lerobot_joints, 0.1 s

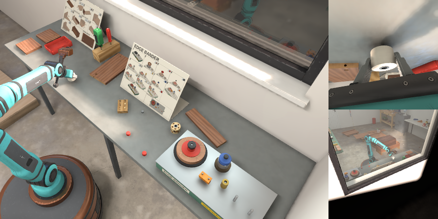R joints -28 -13 126 1 30 -1, 567 270 38, 53 29 -79, -48 88 0, 53. Base. Camera -23 -933 1175, 51 38 -77, 62 -79 2
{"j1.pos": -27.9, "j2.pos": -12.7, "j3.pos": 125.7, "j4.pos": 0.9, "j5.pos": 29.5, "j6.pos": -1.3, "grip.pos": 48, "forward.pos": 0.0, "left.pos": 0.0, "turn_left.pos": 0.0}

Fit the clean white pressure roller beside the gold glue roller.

{"j1.pos": -22.0, "j2.pos": -17.0, "j3.pos": 127.0, "j4.pos": 0.9, "j5.pos": 32.1, "j6.pos": -1.2, "grip.pos": 39, "forward.pos": 0.0, "left.pos": 0.0, "turn_left.pos": 0.0}
